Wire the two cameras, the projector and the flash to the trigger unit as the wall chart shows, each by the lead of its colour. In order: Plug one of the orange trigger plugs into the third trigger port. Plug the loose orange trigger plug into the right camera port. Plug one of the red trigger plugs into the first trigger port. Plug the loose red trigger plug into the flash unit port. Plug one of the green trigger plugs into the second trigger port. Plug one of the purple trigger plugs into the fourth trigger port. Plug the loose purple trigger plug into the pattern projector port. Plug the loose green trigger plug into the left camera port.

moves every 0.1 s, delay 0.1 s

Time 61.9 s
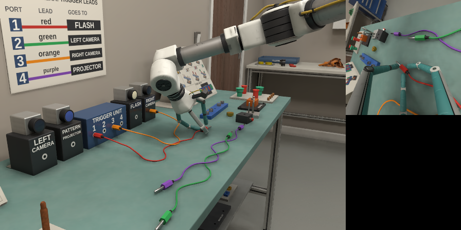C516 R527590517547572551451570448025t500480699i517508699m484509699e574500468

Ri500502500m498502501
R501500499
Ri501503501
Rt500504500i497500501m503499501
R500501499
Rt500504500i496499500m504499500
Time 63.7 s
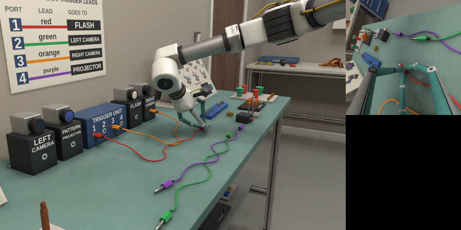C516 R527586517544572554454570445003t500496695i510502697m490501698e577497470

R497472496500479500500
R495475496500477500500
R491478496500477499500t500511495i473488486m528488486
R488481496500477499500i474488487m527488487
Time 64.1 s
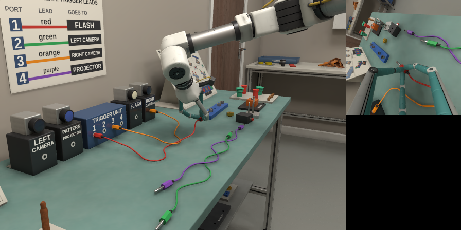C516 R524578517529571564470570435003t500497694i510502698m490502698e586490476

R485483496500476499500
R484486497500476500500
R482489497500476500500t500511496i472487486m529487486
R481492497500476500500
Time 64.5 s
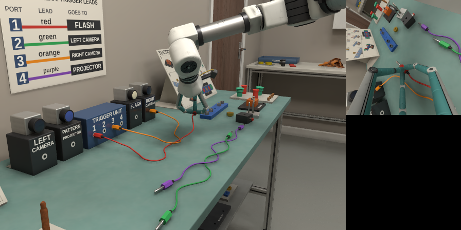C516 R518574517511571569489570429002t500498694i510502698m491502698e591486479

R480494498500476500500
R480496498500475500500
R480497498500475500500e518491506
R480498498500475500500
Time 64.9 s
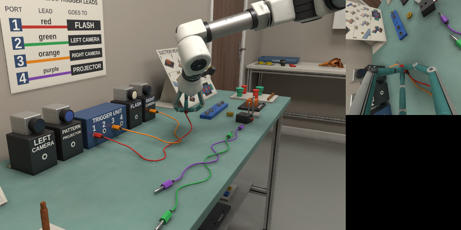C516 R510572516491572569510570429002t500498694i510502698m491502698e597483481

R480498499500476500500t500510496i473488487m527488486
R480499499500476501500
R480500501500476501500
R480500502500475501500
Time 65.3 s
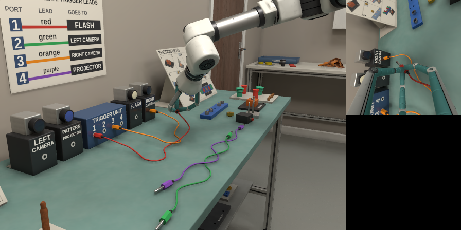C516 R501573516472572564530570435002t500498694i510502698m490502698e602481482

R479501503500475500500
R480503504500475500500e511499502
R480505504500475500500e510497502
R481506505500475501500e506500501
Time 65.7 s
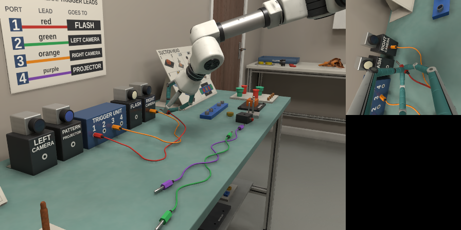C516 R494574517457572554545570444002t500498694i510502698m490502698e605481483

R482508506500476501500e505501501
R482508507500477501500
R482510508500480501500
R481510509500484501500
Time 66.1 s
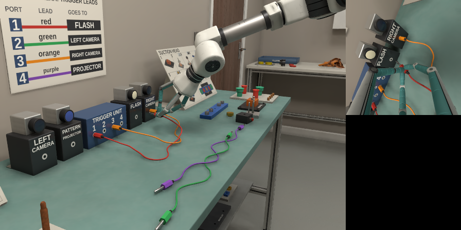C516 R487577518444572540559569459002t500498694i510502698m490502698e606481483

R482510509501490501500
R485509507501494501500
R491505504
hold
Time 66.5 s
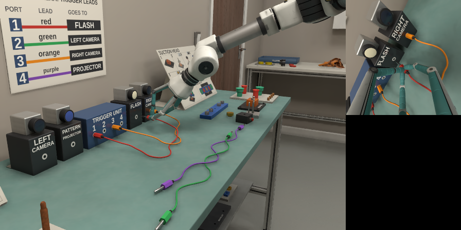C516 R481581521439572534563570466002t500498694i510502698m490502698e602483482

R499500498
hold
hold
hold
